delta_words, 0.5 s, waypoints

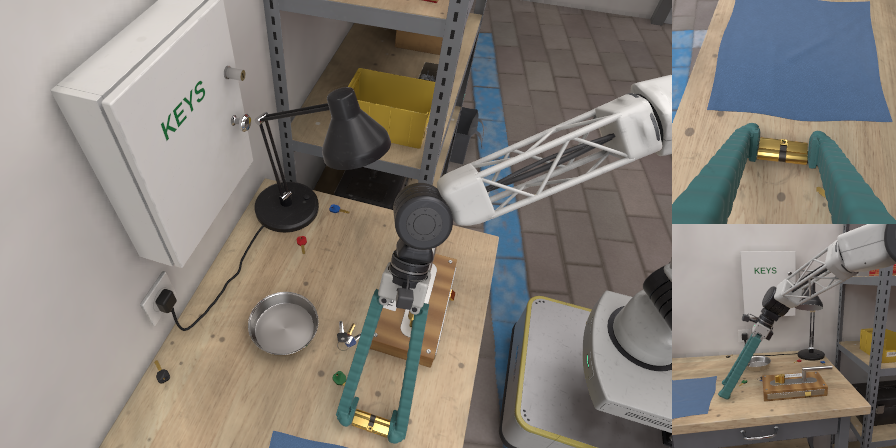R 61 947 308, -17 85 -50, -94 0 33, 69. Camera 979, -1 77 64, 100 1 0

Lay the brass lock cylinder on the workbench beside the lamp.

R up 42 away 7 tipaway 0 close 11
